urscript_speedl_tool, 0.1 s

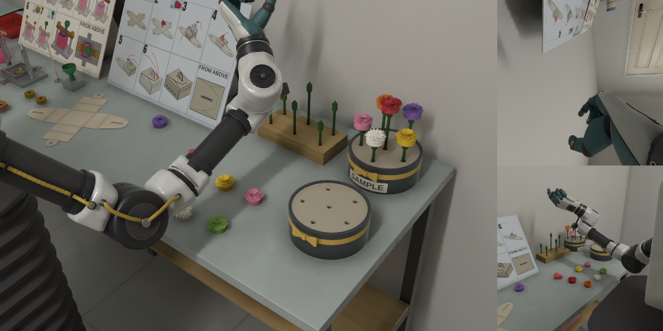R 5 340 1005, 44 -68 59, -80 1 60, 26, tips 15 18 124, 15 75 125, 6 44 75, -10 40 66, -22 39 60. Base. Camera 725, -3 61 79, 100 5 0

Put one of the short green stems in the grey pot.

speedl(in_tool([0.157, -0.126, 0.089, 0.91, 1.05, 1.63]), a=5)
rq_move(185)
set_thumb([0.000, 0.000, 0.000])
set_index([0.000, 0.000, 0.000])
set_middle([0.000, 0.000, 0.000])
set_ring([0.000, 0.000, 0.000])
set_little([0.000, 0.000, 0.000])
set_base([0.000, 0.000, 0.00])
